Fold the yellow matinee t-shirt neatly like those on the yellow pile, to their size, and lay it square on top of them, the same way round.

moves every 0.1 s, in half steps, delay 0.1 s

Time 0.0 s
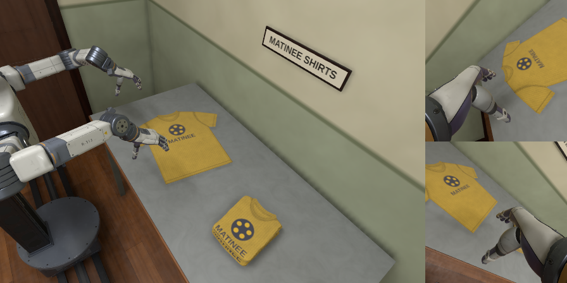C545 R454689418500600500581500558096t515488623i521606624m504606625r487607622l472604602e388628337 L412691518500600501418500442096t515512623i521394624m504394625r487393622l472396602e333674554

hold
B500495494
B500483479
B501469461
B502460451
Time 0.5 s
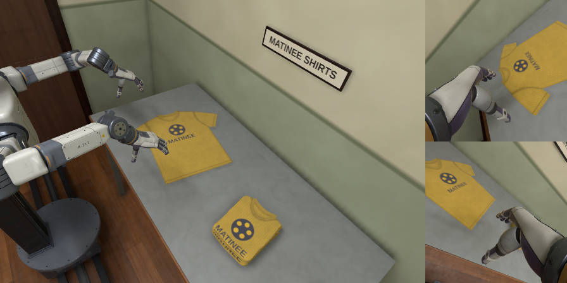C545 R456688406500600499585500553096t515488623i521606624m504606625r487607622l472604602e386628327 L420691507500600500415500447096t515512623i521394624m504394625r487393622l472396602e344674547

B502460451
B503471464
B502487483
hold
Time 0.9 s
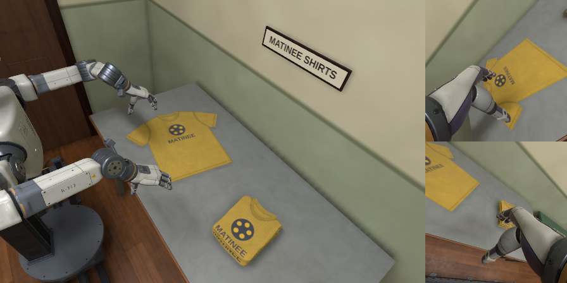C545 R462689375500600501590500544096t515488623i521606624m504606625r487607622l472604602e382628308 L437691480499600501410500457096t515512623i521394624m504394625r487393622l472396602e365674531

hold
hold
hold
hold
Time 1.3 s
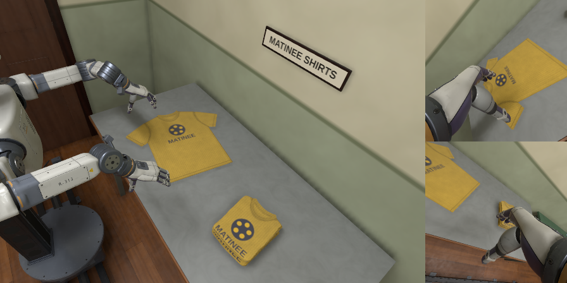C545 R461688379500600500590500544096t515488623i521606624m504606625r487607622l472604602e382628309 L435691484500600500410500456096t515512623i521394624m504394625r487393622l472396602e363674532

hold
hold
hold
hold
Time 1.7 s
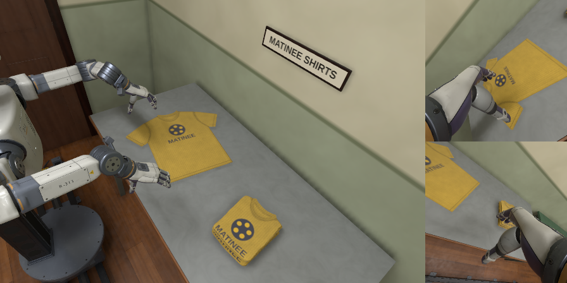C545 R461688379500600500590500544096t515488623i521606624m504606625r487607622l472604602e382628309 L435691484500600500410500456096t515512623i521394624m504394625r487393622l472396602e364674532

hold
hold
R502502496502502500500
R508504486502504500500
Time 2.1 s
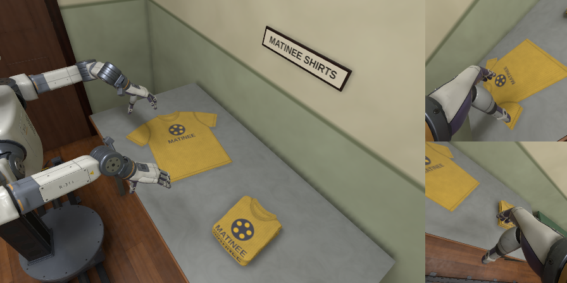C545 R461689378500600500590500544096t515488623i521606624m504606625r487607622l472604602e382628308 L435691483500600501410500456096t515512623i521394624m504394625r487393622l472396602e364674531

R514508476504508500500e500528482
R519514466508510500500e500546472
R521522460510512502500e500556468
R525530458510514502500e502562470
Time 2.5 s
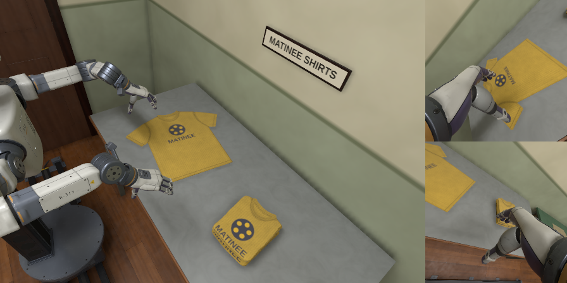C545 R465691372500600505593498538096t515488623i521606624m504606625r487607622l472604602e382637303 L435691483500600500410500456096t515512623i521394624m504394625r487393622l472396602e364674531

R527542460512516504500e508574472
R531554466512516504500e514586474
R530564474512514506500e520594480
R530572488512512508500e530602490
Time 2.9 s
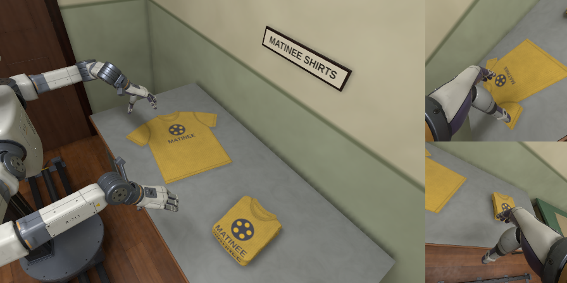C545 R471702365497599515596499527096t515488623i521606624m504606625r487607622l472604602e385654298 L435691483500600500410500456096t515512623i521394624m504394625r487393622l472396602e364675531

R532580508512510510500e538606501
R532586530510508510500
R529586552506504510500e556606529
R527582574504500508500e559598543
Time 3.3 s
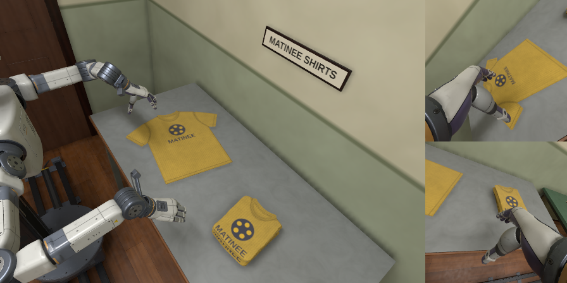C545 R477720370491597522598505521096t515488623i521606624m504606625r487607622l472604602e394677301 L435691483500600501410500456096t515512623i521394624m504394625r487393622l472396602e364674531

R527570594502494506500e567580557
R522564610498492506500e571574571
R520550624494490502500e573560581
R514538628492488498500e571546589
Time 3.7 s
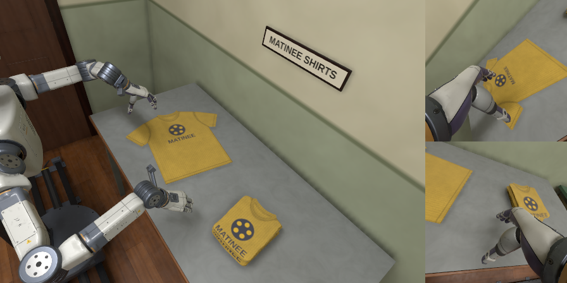C545 R482733393485597521596509527096t515488623i521606624m504606625r487607622l472604602e409692315 L435691483500600501410500456096t515512623i521394624m504394625r487393622l472396602e364674531

R510522630490486496500e567532593
R506510626488486494500e561514593
R502500622488486490500e555504591
R500492610488488488500e545496583
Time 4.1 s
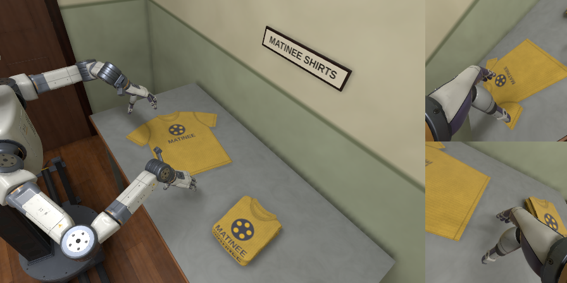C545 R484736419488599512593507536096t515488623i521606624m504606625r487607622l472604602e422696334 L435691483500600501410500456096t515512623i521394624m504394625r487393622l472396602e364674531

R496486600488488486500e539492579
R497484584488490486500e531486568
R495484570490492488500e523486558
R497484554492494490500e517486546
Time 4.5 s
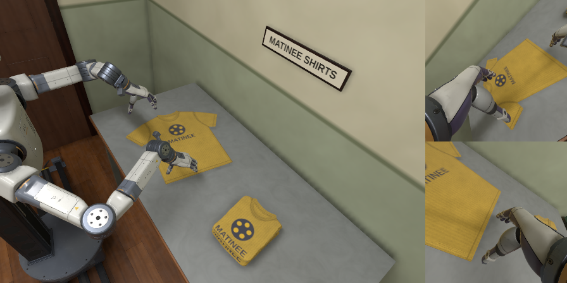C545 R484733437496600502591502542096t515488623i521606624m504606625r487607622l472604602e429694349 L435691483500600501410500456096t515512623i521394624m504394625r487393622l472396602e364674531

R497488538496496492500e512490532
R500492522498498496500
R500498508
hold
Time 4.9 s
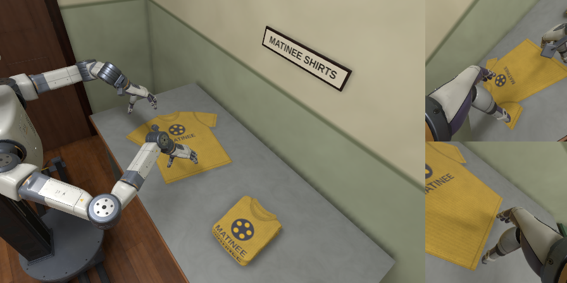C545 R483731442500600500590500544096t515488623i521606624m504606625r487607622l472604602e431692354 L435691483500600501410500456096t515512623i521394624m504394625r487393622l472396602e364674531

hold
R500504500t500503501i500499500m500499500r500498500l500499501 L500512522t500497501i500501500m500501500r500502500l500501501
R500506500t500510503i500495502m500497501r500496500l500497502 L499526544t500490503i500505502m500503501r500505500l500503502
R498510500t500506502i500497501m500497500 L499538562t500494502i500503501m500503500r500504500
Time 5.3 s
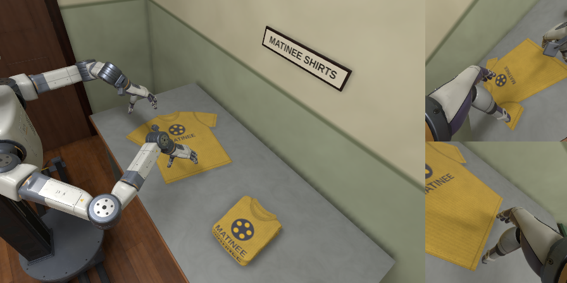C545 R483732442500600500590500544096t515491624i521604625m504605625r488605622l472603603e431693354 L435693487500600501410500456096t515509624i521396625m504395625r488395622l472397603e361676534

R498510502t500518504i500490503m500493501r500495500l500496502 L501542566t500482503i500510502m500507500r500505500l500504502
R500512500t500500499i500496500m500496499r500496500 L501546572t500500499i500504500m500504499
R500514500t500499499i500497500m500496500r500495500l500497501 L501548574t500501499i500504500m500504500r500505500l500503501
R500516500t500495498i500502499m500496500r500495500l500499500 L499554580i500501499m500505500r500505500l500501500
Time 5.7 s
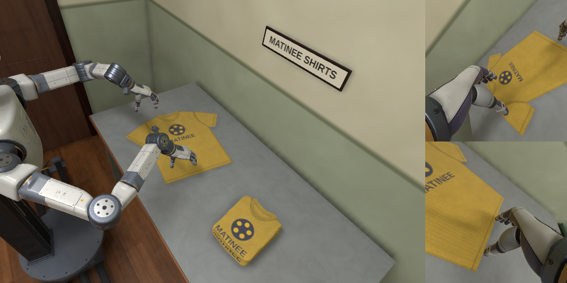C545 R483734442500600500590500544083t515499625i521595627m504599625r488599622l472599605e430694354 L435703502500600501410500456085t515502625i521403626m504401625r488401622l472401605e352683541

R500516500t500500499i500498498m500495500r500495500l500496502 L499556580t500496499i500503499m500505500r500505500l500504502
R500516500t500503500i500498498r500495500l500495503 L501558578t500494499i500503500m500505500r500505500l500505503e452524527
R500518500t500509500i500497498m500491500r500495500l501492504 L501558574t500493499i500505500m500505500r500505500l501508504e456520523
R500518500t500504500i500495499m500495500r500495500 L501558568t500497499i500506500m500505500r500505500e462520517
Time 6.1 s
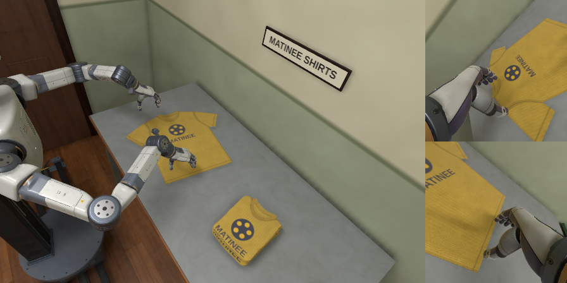C545 R483738442500600500590500544077t515501625i521592626m504593625r488593622l472593608e430695354 L436714518500600500410500456075t515497625i521407626m504407625r488407622l472407608e343688547

R500518500t500508500i500492500m500491500r500495500 L499560564t500496500i500510500m500510500r500505500
R500518500500498498500t500503500i500496500m500495500r500495500l500495501 L499558554t500496500i500505500m500505500r500505500l500505501
R500520500t500508500i500496500m500495500r500495500l500495500 L501560546t500495500i500505500m500505500r500505500l500505500
R500518500t500508500i500496500m500495500r500495500l500496500 L503556538t500496500i500505500m500505500r500505500l500504500
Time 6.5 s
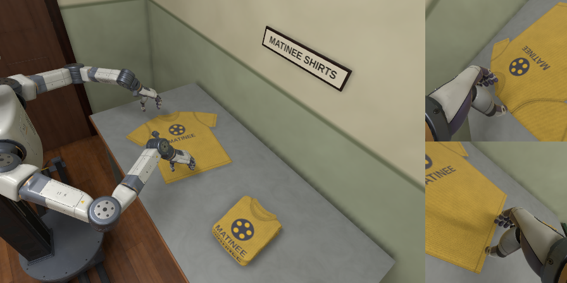C545 R483742442501600500590499545063t515508625i521586626m504585626r488586622l473586610e429697354 L436727530499600500410500456062t515492624i521416625m504414625r488414621l473414610e337693549

R500516500t500502500m500495500r500495500l500497500 L502554528t500496500r500505500l500503500
R500518500t500503500i500496500m500496500r500495500l500497500 L502552522t500495500m500505500r500505500l500503500
R500516500t500504500 L502548518498498498500t500494500i500503500m500501500
R500516500t501517498i500492499m500496499 L502546514t501483498i500509499m500504499
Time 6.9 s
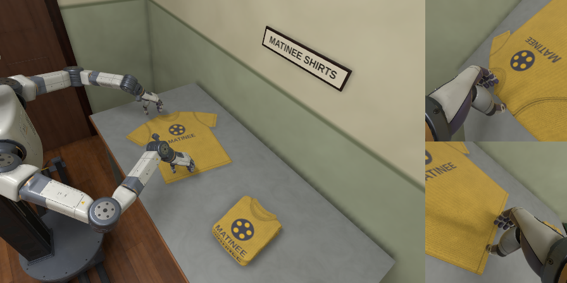C545 R483745442501600500590499545052t515513625i521581626m504580626r488581622l473582609e429698354 L436738535500600500410500456051t515487624i521420625m504420625r488419622l473418609e334697549

R500514500t500503499i500497499m500498499 L502542512t500496500i500503500m500502500
R500514500t500497500i500501500m499500500 L502538508t500503500i500498500m500501500
R500512500i500503501m500502501 L500532504t499508501
R500512498 L500528502m500499500e498504500
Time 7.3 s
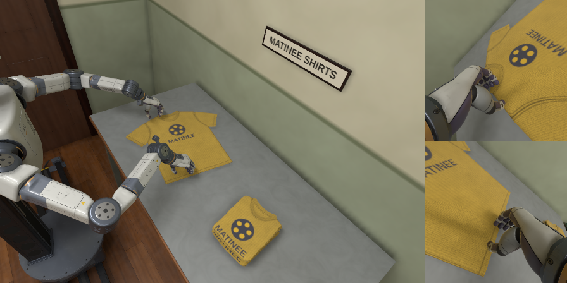C545 R483748442500600500590499545048t515516624i521579625m504579625r488580622l473582609e428700354 L436746537500600499410500456047t515484624i521422625m504422625r488420622l473418609e333701548

R500510498 L500522502
L500512502
hold
L500500500
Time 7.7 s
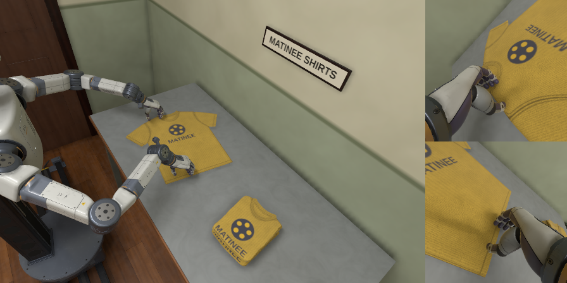C545 R483749442501600500590499545050t515515625i521579626m504580626r488580622l473582609e428700354 L436749537500600500410500456049t515485625i521421625m504421625r488420622l473418609e333701548

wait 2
R498506500 L500506496
R498512498 L500512494
R498516498 L500516494
R500514498 L500514498
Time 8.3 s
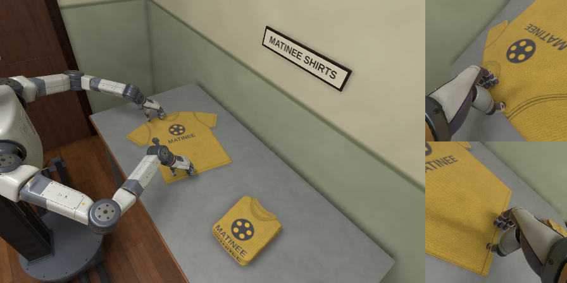C545 R483751442501600500590499544050t515515625i521579626m504580626r488580622l473582609e428701354 L437751537500600500410500456049t515485625i521421625m504421625r488420622l473418609e333702547

R500510500 L500512500
R500508500 L500508500
L500504500
R500504500 L500504500
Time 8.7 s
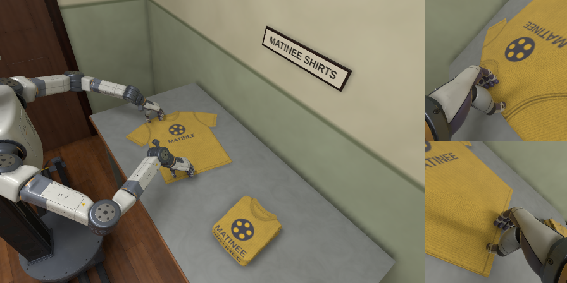C545 R483753442501600500590499545050t515515625i521579626m504580626r488580622l473582609e428702354 L436753536500600500410500456049t515485625i521421625m504421625r488420622l473418609e333703547

hold
Rm500500499
Ri500500499
hold
Rm500499500
R500504500
R500506500m500501501r500496500l500496500 L500504502t500499500r500504500l500504500
Rt501511499i500495500m500498500r500494500l500495500 Lt501490499i500504500m500502500r500506500l500506500
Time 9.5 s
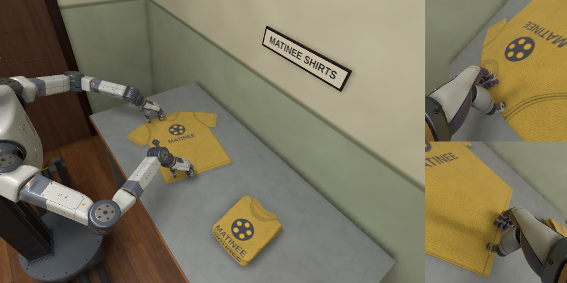C545 R483753442501600500590499545050t515515625i521579625m504579625r488579622l473581609e428702354 L436753536500600500410500456049t515485625i521421625m504421625r488421622l473419609e333703547

Rt502522496i500489499m500495499 Lt501481497i500509499m500504499
Rt502530493i500485498m500492498l500497500 L502504500t502476495i500513498m500507499r500504500
Ri500487498m500492499r500496500l500496500 L502504500t501480495i500512498m500508499r500504500l500504500
Rt500508498i500493499m500494500r500494500l500493500 Lt500492498m500506500r500506500l500505500
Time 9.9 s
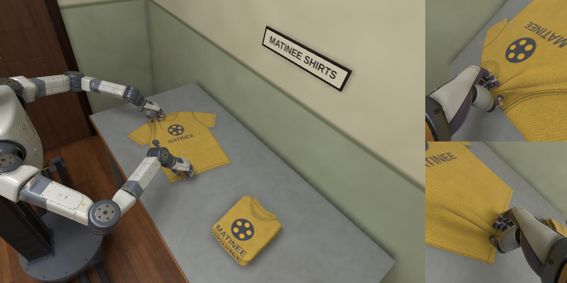C545 R483753442501600500590499545013t517541619i521566623m504572623r488574622l473575609e428702354 L437753537500600500410500456018t517463620i521432624m504428624r488427622l473425609e333703547

Rt499498501r500493500l500494500 Lt499501501i500503500m500504500r500506500l500507500
Rt499492504i500501501m500499501r500497500l500497500 Lt499506503i500501501m500502501r500506500l500506500
Rt499486504i500505501m500502501r500502500l500502500 Lt499507503i500499501
Rt499483504i500507502m500503501r500504500l500504500 Lt499506502r500504500l500503500
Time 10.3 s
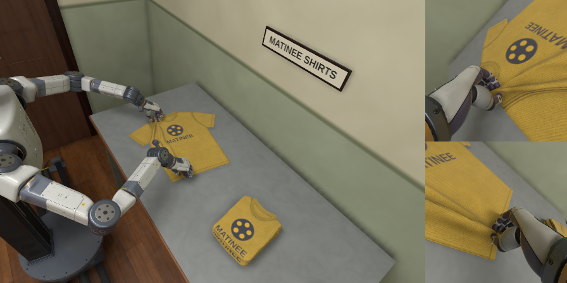C545 R483753442501600500590499545017t516535622i521565624m504569624r488569622l473570609e428702354 L437753536500600500410500456017t516465622i521435624m504432624r488434622l473432609e333703547

Rt499485502i500507501m500503501r500504500 Lm500501501r500503500l500503500
Rt499488502i500506501m500503501 Lt500503501i500499501
Rt499496501i500502501r500497500l500497500 Lt500503501
Rt500507499i500497500m500499500r500494500l500495500 Lt500503501i500499501r500499500l500499500
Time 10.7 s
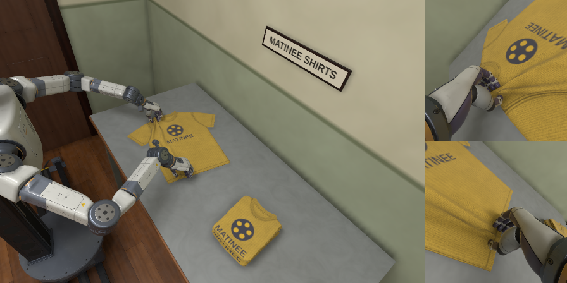C545 R483753442501600500590499545035t515522624i521572625m504572625r488572622l473573609e428702354 L437753536500600500410500456021t515469624i521434625m504433625r488437622l473435609e333703547

Rt501518496i500491498m500496499l500495500 Lt500505500i500497500m500499500r500496500l500495500
Rt502526493i500487497m500494499 Lt500506500m500498500r500494500l500493500
Rt502518495i500491498 Li500496500r500494500
Rt501505499i500496500r500498500l500498500 Lt500504501
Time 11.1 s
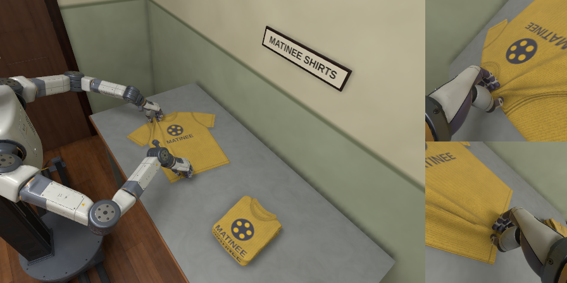C545 R483753442501600500590499545005t517544619i521561623m504567624r488566622l473568609e428702354 L437753536500600500410500456027t515474624i521433625m504432625r488431622l473429609e333703547

Rt500497502i500499500m500499500r500497500l500496500 Lt500502501r500502500l500503500
Rt499494503i500500501m500499501r500496500l500496500 Lt501490499i500504500m500502500r500506500l500506500
Rt499493503i500502501m500500501l500497500 Lt502478494i500510498m500505499l500505500
Rt499494502r500497500l500498500 Lt503470489i500515496m500508498l500503500
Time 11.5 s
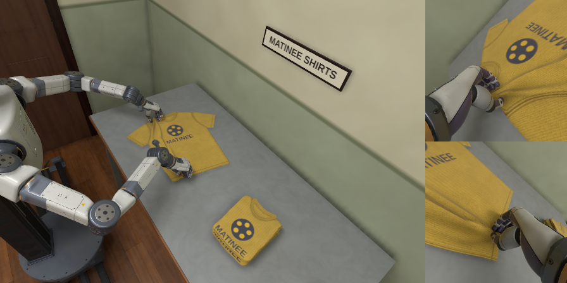C545 R483753442501600500590499545008t516540622i521561624m504566624r488562622l473564609e428702354 L436753536500600500410500456017t516467623i521435625m504433625r488435622l473433609e333703547

Rt499495502m500500501l500498500 Lt502475490i499514496m500508498r500503500l500503500
Rt499495502r500499500l500499500 Lt501487495m500506499r500503500l500504500
Rt499494502i500500501m500497501r500501500l500501500 Lt502486494i499511496m500506498r500504500
Rt500504499i500497499m500499499r500499500l500499500 Lt502483492i500514495m500507498r500504500l500504500
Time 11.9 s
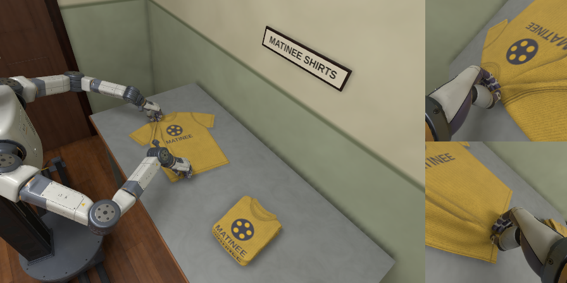C545 R483753442501600500590499545012t515537623i521562625m504565625r488561622l472563609e428702354 L436753536500600500410500456001t516455620i520439624m504438624r488439622l473437609e333703547

Rt501514495i500492497m500496498 Lt502487494i500512496
Rt502518493i500490497m500495498r500498500l500498500 Lt501490496i500511497m500505499r500502500
Rt502517493i500491498 Lt501488495i499512496m500506498r500502500l500502500
Rt503522488i499487495m500493498l500499500 Lt501486494i499513496m500507498
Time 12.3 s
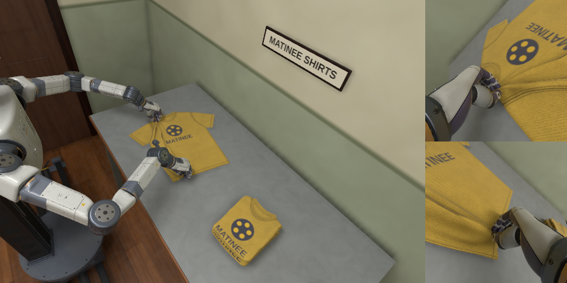C545 R483753442501600500590499545000t516548619i521557624m504561624r488560622l472562609e428702354 L437753536500600500410500456000t517455620i521440624m504439624r488442622l472440609e333703547

Rt503521488i499486494m500493497r500498500l500498500 Lt502481490i499516494m500508497r500502500l500502500
Rt503519489i499485493m500492497 Lt503476487i500519493m501510497
Ri499484493r500498500l500498500 Lt504475486i500520492m501510496r500502500
Rt504519489m501492497r500498500l500498500 Ll500501500
Ri498483493m501491497 Lt503474485i499521491m500511495r500502500l500502500
Rt504519489r500498500l500498500
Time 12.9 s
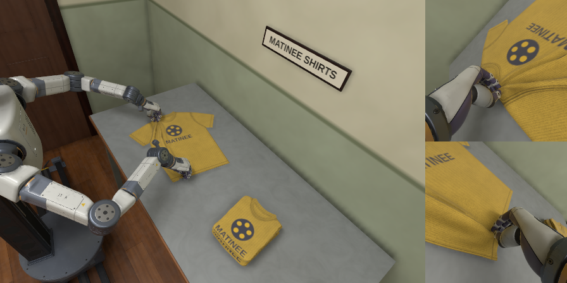C545 R483753442501600500590499545000t516553618i521557624m504560624r488557622l472559609e428702354 L436753536500600500410500456000t517455620i521440625m504441625r488444622l472442609e333703547

Ri499482492 Lt503473485i498522491r500502500
Rt504520488i501481492 Ll500501500
Lm501511495r500502499
Rr500499500 Lt501471483i490519492m501512495l500502500
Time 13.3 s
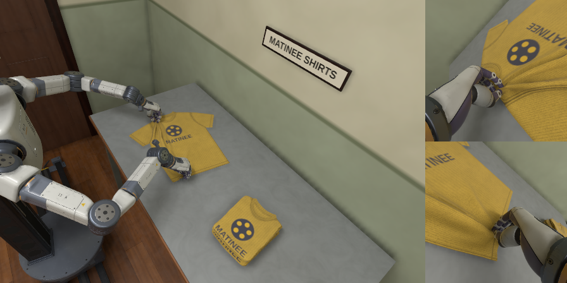C545 R483753442501600500590499545000t516553618i523556624m504559624r488555622l472557609e428702354 L437753536500600500410500456000t520456621i530443625m503441625r488445622l472444609e333703547

R502500502t504520488m500490496l500499500 L500500500
R502492500r500499500 L500492500r500502500
R502482500i495487494r500499500l500498500 L502484502i494522490
R502474502t504513492m501493498r500498500 L502476502t503471483
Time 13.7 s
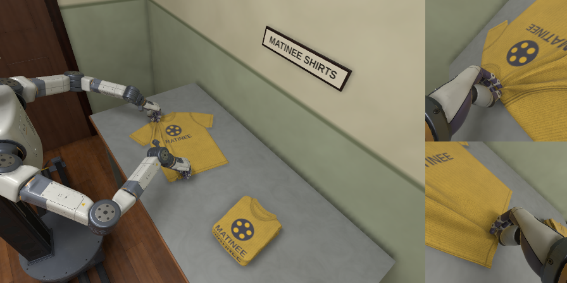C545 R483752442500600500590500544000t516561615i524549622m504555623r488554622l472556609e428702354 L437752536500600500410500456000t517455621i524441626m503443625r488447621l472446609e333702547

R502470502t500482510i498506504m500501503r500496500l500496500e508480502 L502470500
R502468502t501484510i499503503m500499502r500495500l500494500 L502466500
R504466500i500501502m500497501r500495500 L504464502m501511495
R504462502t502487506i499499500m501499500r500500499l501501500 L504462502
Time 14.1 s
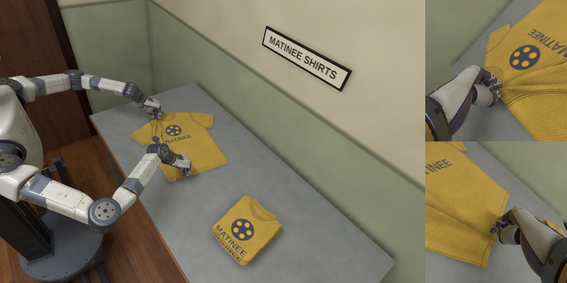C545 R483746442501600500590499544000t514559618i522553625m503554625r488550622l472551610e429698354 L437746537500600500410500456000t518455621i525441626m503443625r488448622l472446609e334700548

R504464502t503502498i498490496m501494497r500502500 L504466502
Rt502497500i499493498m501496498
R500494502t500488503i500499500m501498499l500501500
Ri501500501 L500502500
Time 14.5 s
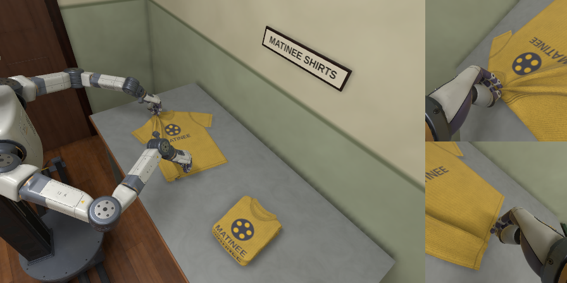C545 R484740442501600500590499544000t514558618i522552625m503553625r488551622l473553610e430696354 L438740537500600500410500456000t518455621i525441626m503443625r488448622l472446609e335698548

Ri501500501m500499500 L500500500
Rt499488504i501502501m500501500r500501500l500501500
R496500502t498485504i501507502m500502501r500503500l500503500
R494500504500502502500t498473504i501511502m500510500r500511500l499512500
